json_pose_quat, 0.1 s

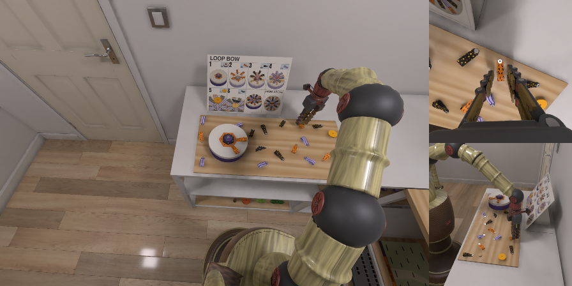R 770 -17 50, 1 0 -100, 67 -74 1, 32. Base. Camera 44 214 850, 47 17 -86, 34 -94 0
{"arm": {"position": [0.770, -0.017, 0.050], "rotation": [0.002, 0.933, 0.360, 0.004], "gripper": 0.032}, "base": [0.000, 0.000, 0.000]}

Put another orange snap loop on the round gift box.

{"arm": {"position": [0.769, -0.019, 0.034], "rotation": [0.002, 0.933, 0.360, 0.003]}}
